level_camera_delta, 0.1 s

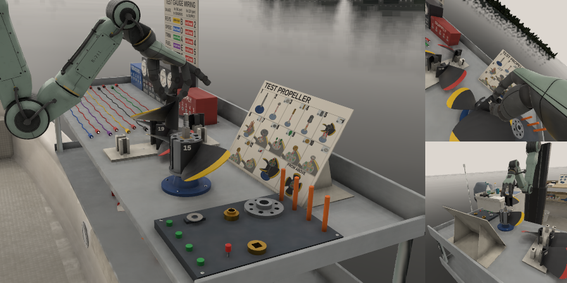R -124 306 1268, 2 100 3, 83 -3 56, 60, tips 21 49 147, 28 71 149, 5 184 122, -18 73 146. Base. Camera 1466, 0 33 94, 100 -1 0

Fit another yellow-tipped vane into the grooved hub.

R504516489498506500485t503533482i499479491m500500501r501492497 B500500500
